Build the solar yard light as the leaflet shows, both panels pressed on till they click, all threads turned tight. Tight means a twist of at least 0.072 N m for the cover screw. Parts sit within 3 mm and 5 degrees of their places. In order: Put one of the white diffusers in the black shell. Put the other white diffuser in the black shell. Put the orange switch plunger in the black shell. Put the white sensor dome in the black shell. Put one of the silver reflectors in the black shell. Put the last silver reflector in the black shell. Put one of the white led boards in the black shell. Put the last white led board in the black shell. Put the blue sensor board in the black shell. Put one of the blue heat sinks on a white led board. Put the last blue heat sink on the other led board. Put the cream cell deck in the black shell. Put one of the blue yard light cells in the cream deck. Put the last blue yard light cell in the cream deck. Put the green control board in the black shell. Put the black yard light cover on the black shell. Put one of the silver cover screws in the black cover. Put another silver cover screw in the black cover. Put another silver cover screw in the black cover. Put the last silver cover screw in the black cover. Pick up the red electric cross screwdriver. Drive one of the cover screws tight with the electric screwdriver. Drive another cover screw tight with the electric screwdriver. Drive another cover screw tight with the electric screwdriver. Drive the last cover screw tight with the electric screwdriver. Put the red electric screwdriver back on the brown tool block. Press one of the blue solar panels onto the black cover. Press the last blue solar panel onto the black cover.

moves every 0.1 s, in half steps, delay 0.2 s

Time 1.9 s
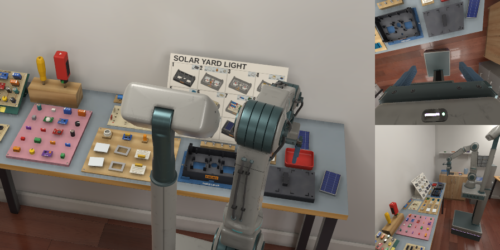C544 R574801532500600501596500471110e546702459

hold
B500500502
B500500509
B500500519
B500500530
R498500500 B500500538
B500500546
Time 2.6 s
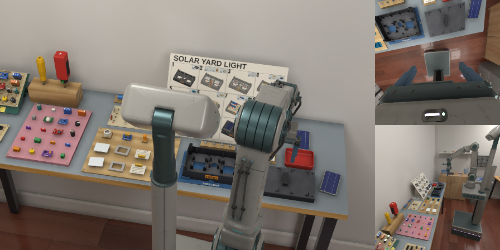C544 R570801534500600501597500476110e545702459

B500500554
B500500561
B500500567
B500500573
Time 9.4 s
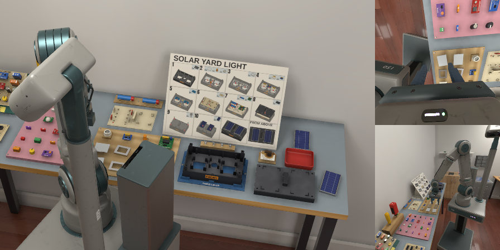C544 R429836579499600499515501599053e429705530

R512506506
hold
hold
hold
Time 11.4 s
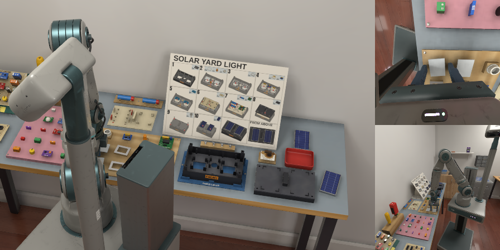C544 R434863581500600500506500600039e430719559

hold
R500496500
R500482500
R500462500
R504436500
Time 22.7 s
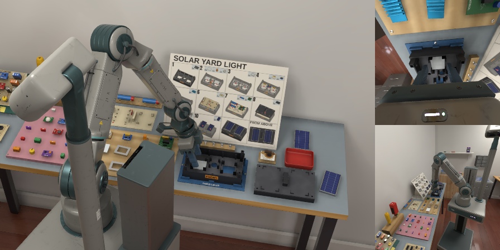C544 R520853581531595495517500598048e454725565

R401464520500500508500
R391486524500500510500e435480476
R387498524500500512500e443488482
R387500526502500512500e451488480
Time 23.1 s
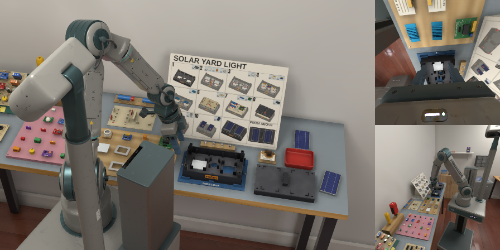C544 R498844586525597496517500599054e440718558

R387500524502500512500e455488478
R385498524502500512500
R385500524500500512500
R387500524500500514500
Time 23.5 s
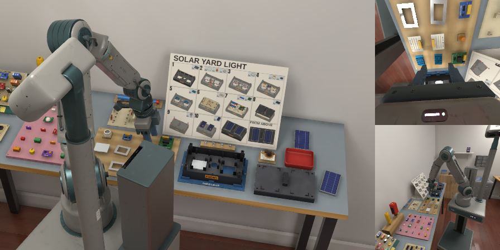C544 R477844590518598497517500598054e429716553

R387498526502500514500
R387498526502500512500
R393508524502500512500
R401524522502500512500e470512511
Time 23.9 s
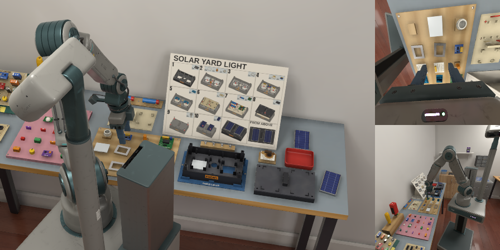C544 R453843595510600498517500598054e423714549

R427540517502500510500
R458554509502500508500
R484550505500500508500
R498536502500500506500
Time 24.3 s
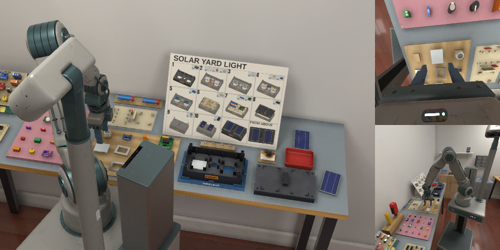C544 R437853599502600500518500598054e418718554

R500520500
hold
hold
R500500500
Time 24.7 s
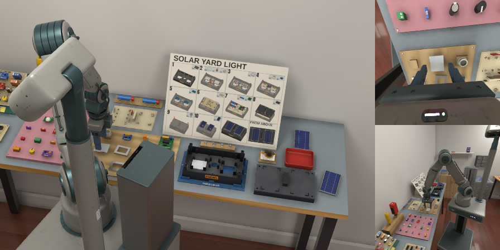C544 R437856599500600500518500598054e420721559

R500510500
R500520498
R502526500
R502526498
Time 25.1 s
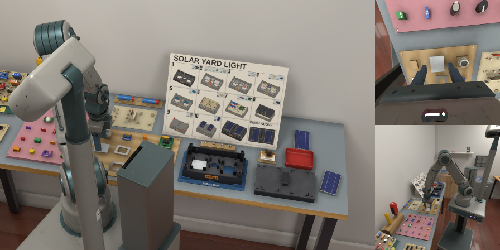C544 R437859599500600500518500598054e421722560

R500520500502498500500
R500512500
hold
R500502500500500500482
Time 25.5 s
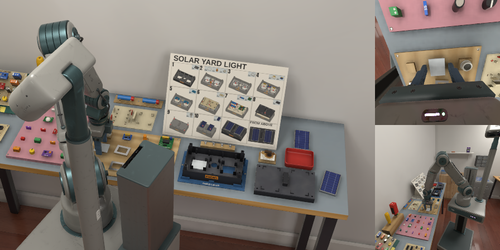C544 R437863599500600500517500599054e422724564

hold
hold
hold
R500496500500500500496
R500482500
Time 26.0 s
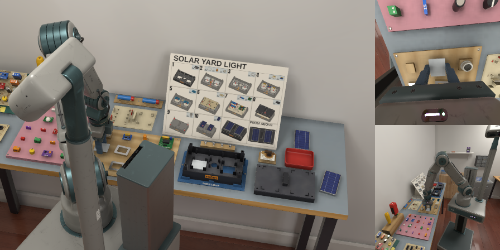C544 R437863599500600500517500599039e422724564

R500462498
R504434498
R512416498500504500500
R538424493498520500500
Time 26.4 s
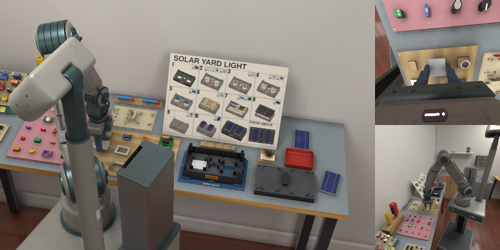C544 R437855598500600501517499599039e421720558

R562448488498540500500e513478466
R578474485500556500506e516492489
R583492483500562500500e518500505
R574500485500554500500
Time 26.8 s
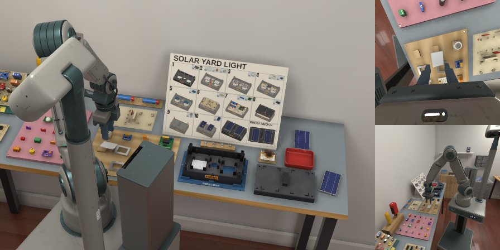C544 R448843596500600500541500591036e424714549

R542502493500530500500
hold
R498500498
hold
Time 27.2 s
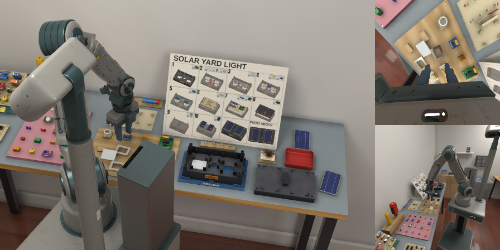C544 R458843594500600501562500578036e427714551

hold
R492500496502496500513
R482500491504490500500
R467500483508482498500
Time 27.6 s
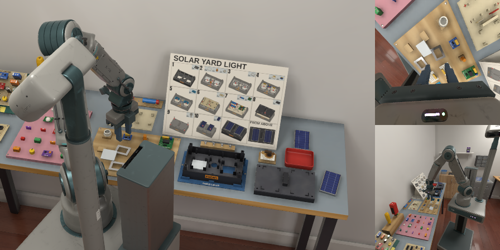C544 R457843594500600501561499579037e427714550

R455502478510474496500
R449514476510470496500
R451526480512468496500
R466540491512470496500
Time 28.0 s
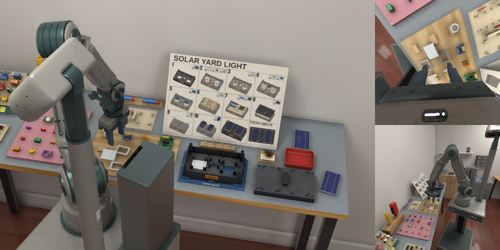C544 R449845590502600507547493588049e426711544

R480546499510472494500
R492544504508476494500
R498536506506480496500
R500524506506488498500
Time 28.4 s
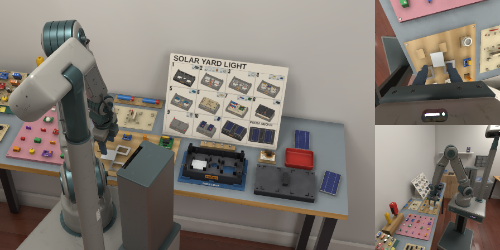C544 R444854589504599515528485595049e431713550

R500516504504492500500
hold
R500502500
hold
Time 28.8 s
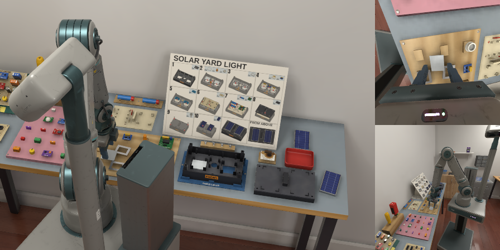C544 R444857590504598518521482596049e438715554

hold
R500510502502500498500
R500522504504500498500
R502528504
R502524504
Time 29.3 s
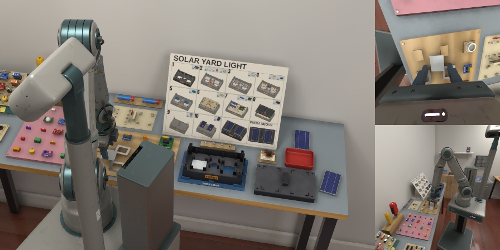C544 R444860590505598519521480596049e440717556

R500518504
R498512502
hold
R500500500500500500485
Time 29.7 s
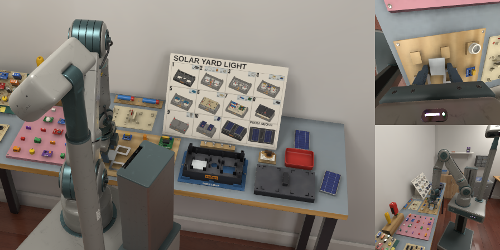C544 R444863591504598519521480596049e444720561

hold
hold
hold
R500498500
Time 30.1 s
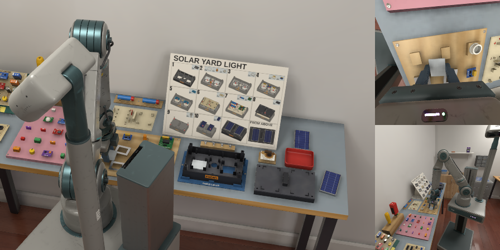C544 R444864591504598519521480596039e443720561

R500484498
R500464494
R500440486
R501422482
R521424481500514504500
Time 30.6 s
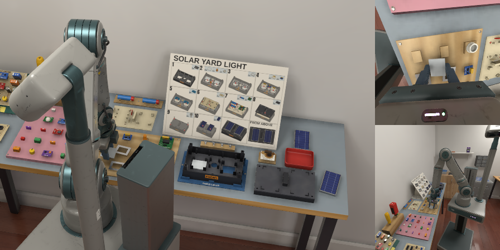C544 R444857590504598519521480596039e438715553

R547440482498532506500
R572466485498548508500
R580488491498558510500
R584498493498562512500
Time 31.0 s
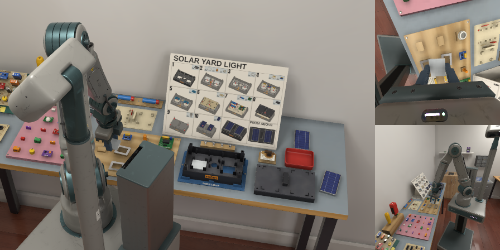C544 R454844586504598518545482587039e433708538

R584500493498564512500
R582500491496564510500
R580500491496562508500
R582500491498562508500e511516534
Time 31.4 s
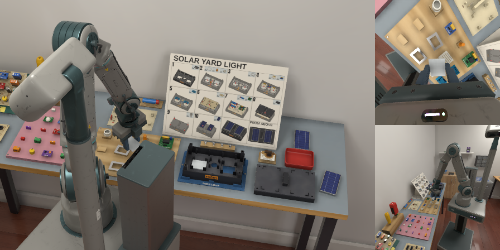C544 R472843584503599515581489558039e439709542

R582500491498562510500
R582500491498562508500
R582500493496564508500
R582500493496564506500
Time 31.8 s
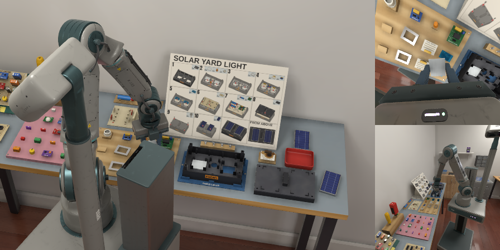C544 R489844582503599512598495517039e442713549

R582500491498562506500
R582500491498562506500
R584500491498564506500
R582500493496564506500
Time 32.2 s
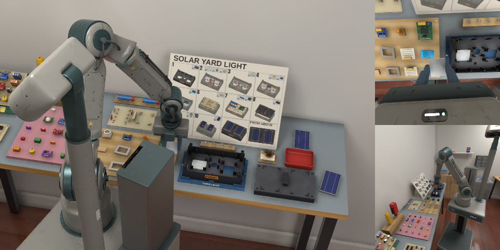C544 R504844581502600509597500477039e447719559

R582500491496562506500
R582500491498562504500e534548547
R582500491498564504500
R582500493498564504500
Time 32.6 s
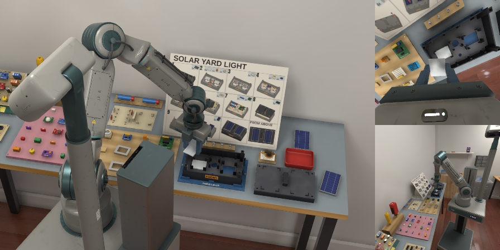C544 R521844579501600506577503436039e454728568

R582500491496562504500
R582504491496562502500
R578510491496564502500
R566528494498562502500
